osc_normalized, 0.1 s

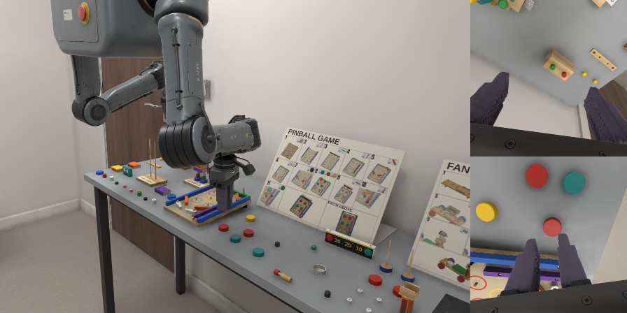R 231 -198 82, 4 1 -100, -95 -31 -4, 25. L 434 302 251, 22 7 -97, -43 90 -4, 94. Base. Camera -486 -938 536, 68 67 -28, 71 -71 3

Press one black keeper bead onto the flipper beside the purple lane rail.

[0.045, -0.175, -0.009, 0.000, 0.010, -0.013, 0.46, 0.000, 0.000, 0.000, 0.000, 0.000, 0.000, -1.00, 0.000, 0.000, 0.000]
